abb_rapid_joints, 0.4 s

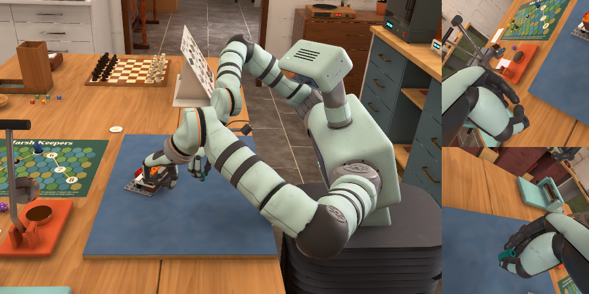R joints 142 43 -96 106 107 -57 70, 498 90 159, 0 0 -100, 70 71 0, 8, tips 13 28 104, 20 49 105, 5 48 105. L joints 111 88 -59 101 123 -91 49, 587 271 240, 0 0 -100, -94 35 0, 0, tips 15 -31 90, 16 -48 92, 5 -36 62. Torso joints 93. Base. Camera 485 1020 775, -3 -87 -50, -100 2 3
T_ROB_R: MoveAbsJ [142.5,43.3,-95.5,106.4,106.5,-56.7,69.9], vmax, fine, tool0;
T_ROB_R: g_MoveTo 8.1;
T_ROB_R: Set_thumb [13.3,28.0,104.1];
T_ROB_R: Set_index [19.5,49.3,105.3];
T_ROB_R: Set_middle [4.8,48.0,105.0];
T_ROB_L: MoveAbsJ [110.6,88.3,-59.2,101.3,123.2,-90.6,49.5], vmax, fine, tool0;
T_ROB_L: g_MoveTo 0.0;
T_ROB_L: Set_thumb [15.0,-30.8,90.1];
T_ROB_L: Set_index [15.6,-48.0,91.7];
T_ROB_L: Set_middle [5.4,-36.1,62.0];
Set_torso [92.8];
Set_base [0.0,0.0,0.0];

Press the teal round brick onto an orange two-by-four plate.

T_ROB_R: MoveAbsJ [134.0,50.9,-93.6,98.5,111.3,-57.5,50.4], vmax, fine, tool0;
T_ROB_R: g_MoveTo 0.0;
T_ROB_R: Set_thumb [14.2,40.8,100.0];
T_ROB_R: Set_index [18.3,42.3,102.9];
T_ROB_R: Set_middle [4.6,41.5,102.2];
T_ROB_L: MoveAbsJ [110.6,88.4,-59.2,101.3,123.3,-90.6,49.4], vmax, fine, tool0;
T_ROB_L: Set_thumb [15.1,-30.7,90.1];
T_ROB_L: Set_index [15.5,-48.1,91.8];
T_ROB_L: Set_middle [5.3,-36.6,62.8];
Set_base [0.2,0.0,0.0];
